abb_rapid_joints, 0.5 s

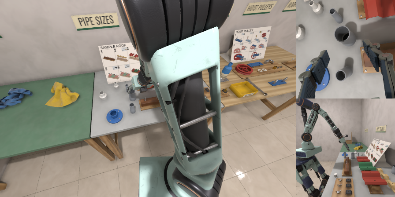R joints -53 22 -38 129 86 20 -76, 496 200 158, 44 29 -85, 33 -93 -15, 76. Torso joints 361. Base. Camera -4 133 691, 63 -1 -78, -2 -100 0
MoveAbsJ [-52.6,21.5,-38.0,128.8,85.5,20.3,-76.3], vmax, fine, tool0;
g_MoveTo 75.6;
Set_torso [361.0];
Set_base [0.0,0.0,0.0];

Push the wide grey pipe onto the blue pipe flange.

MoveAbsJ [-53.7,27.6,-35.3,126.4,92.6,16.8,-90.2], vmax, fine, tool0;
